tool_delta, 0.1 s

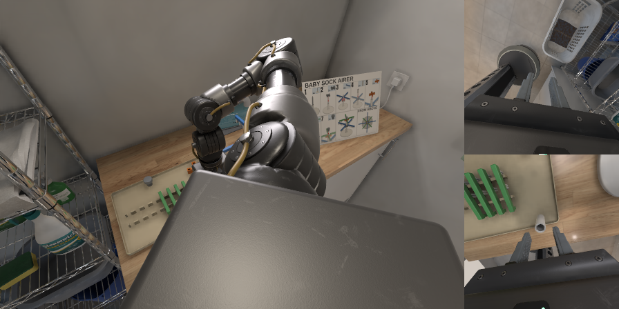R -62 595 429, 1 100 0, 85 -1 53, 44. L -361 601 -173, 0 100 0, -70 0 72, 32. Head -74 46. Camera 1625, 0 72 70, 100 0 0

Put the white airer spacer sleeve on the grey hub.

R500499502500500501500 L500500500 E500500
